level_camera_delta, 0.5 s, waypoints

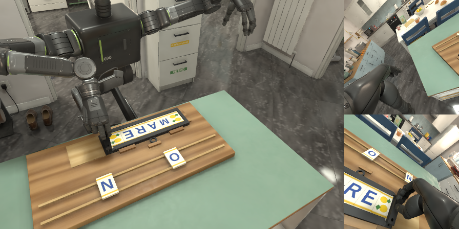R -215 603 565, 1 100 -1, 36 -1 -93, 8, tips 15 33 124, 24 55 125, 5 56 125, -10 42 56, -22 41 51. L 267 381 955, 0 100 0, -62 0 78, 96, tips 15 12 123, 21 -106 124, 4 -106 125, -13 -107 122, -28 -104 102. Base. Camera 1532, 2 67 74, 100 -2 0

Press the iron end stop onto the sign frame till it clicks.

R488513502500487500492t501524491i497488495m500488494r500501499l501499501 L500500500500500500500 B500501500
